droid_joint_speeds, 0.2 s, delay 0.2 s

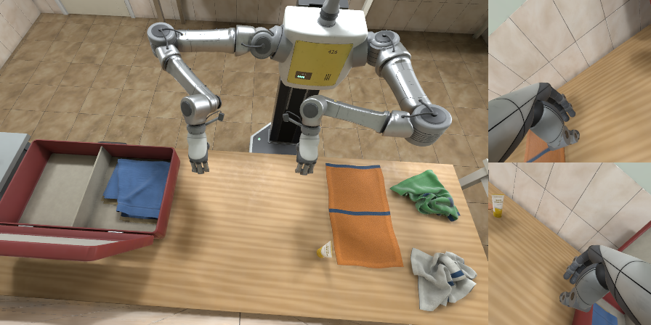R joints 29 94 -32 130 63 -56 52, 561 -415 271, 0 1 -100, 100 8 0, 25, tips 15 30 135, 25 72 136, 7 72 136, -11 72 132. L joints 91 32 -82 127 56 -99 119, 531 -55 273, 0 0 -100, -100 -8 0, 26, tips 15 -30 134, 25 -72 135, 6 -72 135, -11 -72 131. Torso joints 744. Base. Camera 971 -236 1117, -45 -3 -89, -9 100 1

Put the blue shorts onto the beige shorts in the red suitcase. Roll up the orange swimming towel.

[0.00, -0.01, 0.00, -0.01, 0.00, 0.00, -0.01, 0.76, 0.000, 0.000, 0.000, 0.000, 0.000, 0.000, 0.000, 0.000, 0.000, 0.000, 0.000, 0.000, 0.00, 0.00, 0.00, -0.01, 0.00, 0.00, -0.01, 0.75, 0.000, 0.000, 0.000, 0.000, 0.000, 0.000, 0.000, 0.000, 0.000, 0.000, 0.000, 0.000, 0.000, -0.012, 0.285, 0.04]
